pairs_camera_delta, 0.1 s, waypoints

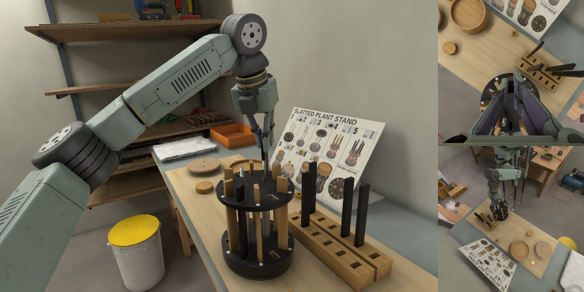R 108 -12 591, 26 80 54, 84 9 -54, 8. Base. Camera 1272, -9 -95 -31

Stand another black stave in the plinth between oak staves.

position x=+2 y=+28 z=+9 rotation rx=-0.1 ry=-0.5 rz=+0.4 grip=-8 | base forward=+0 left=+0 turn_left=+0.0
